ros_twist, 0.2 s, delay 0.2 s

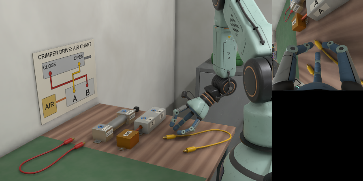R 328 -208 42, 57 50 -65, -49 -42 -76, 28, tips 0 -22 147, 19 11 147, -19 11 146. Base. Camera -81 837 557, 47 -83 -31, -88 -48 -2

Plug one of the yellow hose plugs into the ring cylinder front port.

twist: {linear: {x: 0.011, y: 0.016, z: -0.014}, angular: {x: 0.00, y: 0.00, z: 0.00}}
gripper: {position: 0.028}
thumb: {thumb_x: 0.000, thumb_y: 0.000, thumb_z: 0.000}
index: {index_x: 0.000, index_y: 0.000, index_z: 0.000}
middle: {middle_x: 0.000, middle_y: 0.000, middle_z: 0.000}
cmd_vel: {linear: {x: 0.000, y: 0.000}, angular: {z: 0.00}}
